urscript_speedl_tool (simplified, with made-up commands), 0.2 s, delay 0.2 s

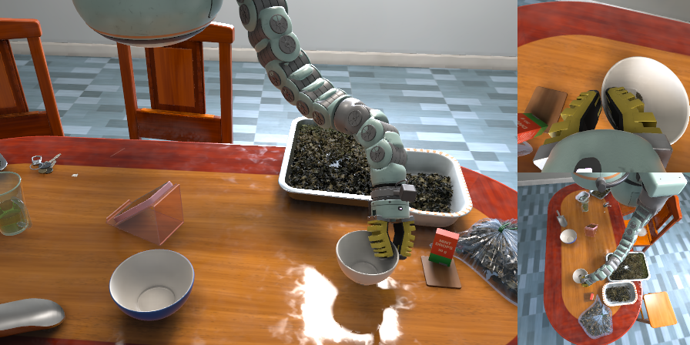R 252 665 671, 1 70 -72, -96 -20 -20, 6. Camera 736, 0 58 81, 100 0 0

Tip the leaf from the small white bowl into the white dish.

speedl(in_tool([0.039, -0.125, -0.189, -0.10, -0.06, 0.20]), a=5)
rq_move(255)
